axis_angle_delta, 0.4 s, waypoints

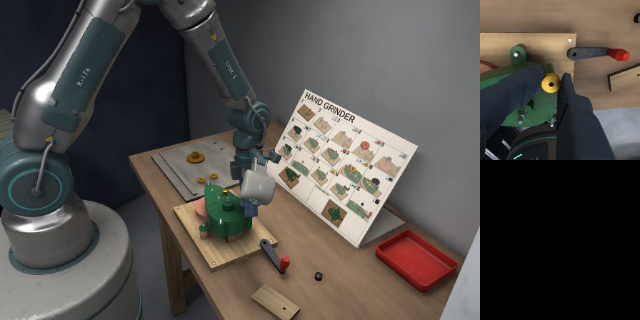R 419 -211 113, -8 -11 -99, -62 -77 13, 23. Base. Camera -213 -674 759, 66 52 -54, 62 -78 1

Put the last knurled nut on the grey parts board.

position: 0.3 -0.2 0.4; rotation: -0.03 0.02 1.00 14.8; gripper: 1.0
base: 0.0 0.0 0.1
